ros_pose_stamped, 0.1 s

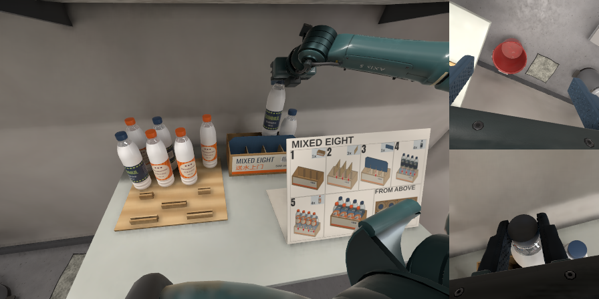R 589 -415 340, 78 -25 -57, -30 -95 0, 30. L 272 396 329, 0 0 -100, 0 100 0, 110. Base. Head -21 39. Camera 110 -32 515, 73 -28 -63, -36 -93 0
right_pose: {position: {x: 0.5892, y: -0.4152, z: 0.3395}, orientation: {x: 0.877, y: -0.136, z: 0.456, w: 0.070}}
right_gripper: {position: 0.0304}
left_pose: {position: {x: 0.2719, y: 0.3960, z: 0.3294}, orientation: {x: 0.000, y: -1.000, z: 0.000, w: 0.000}}
left_gripper: {position: 0.1100}
base: {forward: 0.0000, left: 0.0000, turn_left: 0.000}
head: {pan: -0.370, tilt: 0.676}

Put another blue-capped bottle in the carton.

right_pose: {position: {x: 0.5861, y: -0.4155, z: 0.3300}, orientation: {x: 0.876, y: -0.136, z: 0.457, w: 0.070}}
right_gripper: {position: 0.0000}
left_pose: {position: {x: 0.2716, y: 0.3964, z: 0.3293}, orientation: {x: 0.000, y: -1.000, z: 0.000, w: 0.000}}
base: {forward: -0.0001, left: -0.0001, turn_left: 0.000}
